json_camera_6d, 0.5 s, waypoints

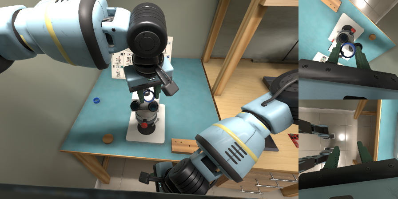R 10 304 485, -41 55 73, -14 -83 54, 46. L -1 -9 423, 1 55 84, -95 27 -16, 37. Base. Head 3 47. Camera 649, 0 -68 -73
{"right": {"position": [0.010, 0.304, 0.485], "rotation": [-0.902, -0.118, -0.414, -0.140, -0.830, 0.540], "gripper": 0.046}, "left": {"position": [-0.001, -0.009, 0.423], "rotation": [0.312, 0.794, -0.522, -0.950, 0.268, -0.160], "gripper": 0.037}, "base": [0.000, 0.000, 0.000], "head": [0.051, 0.820]}

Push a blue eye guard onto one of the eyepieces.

{"right": {"position": [0.010, 0.304, 0.485], "rotation": [-0.902, -0.117, -0.414, -0.140, -0.830, 0.540], "gripper": 0.046}, "left": {"position": [0.005, 0.026, 0.438], "rotation": [-0.036, 0.827, -0.560, -0.999, -0.019, 0.036], "gripper": 0.028}, "base": [0.000, 0.000, 0.000], "head": [0.051, 0.820]}
